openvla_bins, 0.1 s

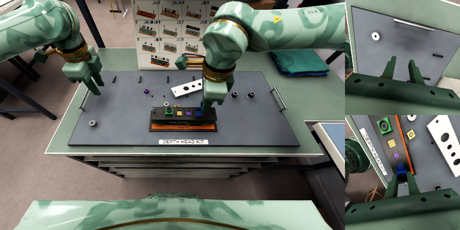R 103 -33 415, 1 53 85, 10 -84 53, 23. L -260 -96 465, -1 53 85, 1 -85 53, 33. Base. Head 0 58. Camera 452, 0 -53 -85

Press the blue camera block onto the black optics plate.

125 130 131 129 126 124 1 128 128 128 128 128 128 76 128 128 128 128 128
